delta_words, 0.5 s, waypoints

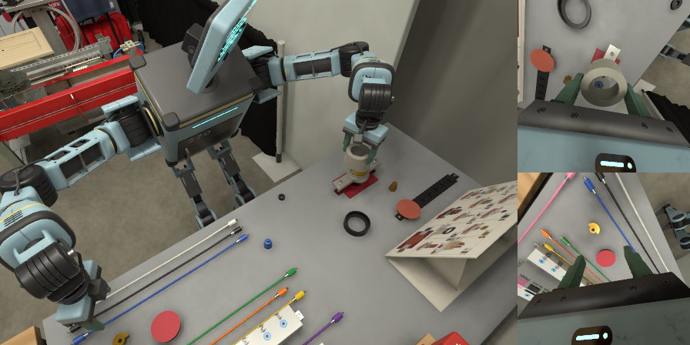R -374 703 209, 0 100 0, -15 0 99, 70. L 280 701 654, 0 100 -1, -73 1 68, 71. Base. Camera 884, -3 77 64, 100 4 0

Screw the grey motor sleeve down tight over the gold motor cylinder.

R right 0 L right 35 down 15 away 34 ccw 19 close 10 B500500500
